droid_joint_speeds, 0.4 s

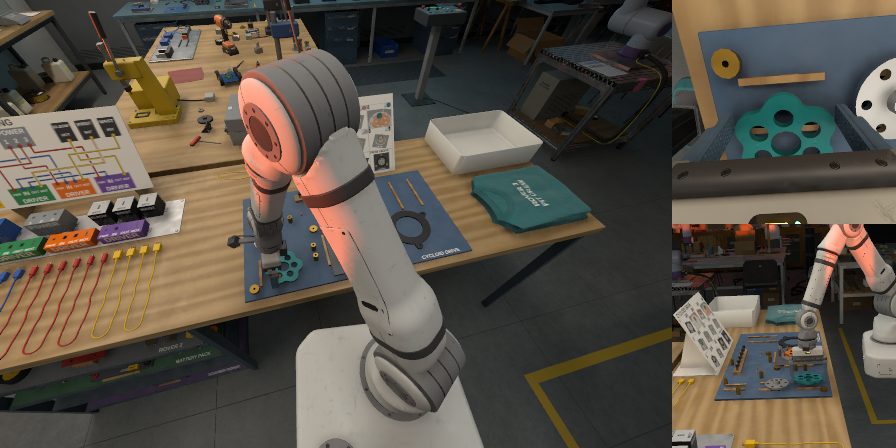R joints -39 31 126 17 21 -75, 379 292 32, -2 12 -99, 99 14 0, 109. Torso joints 544. Base. Head -6 52. Camera -2 142 708, 61 -7 -79, -11 -99 0

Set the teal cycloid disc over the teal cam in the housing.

[0.00, -0.01, 0.00, -0.01, 0.01, 0.00, 0.12, 0.000, 0.000, 0.000, 0.000, 0.00, 0.00]
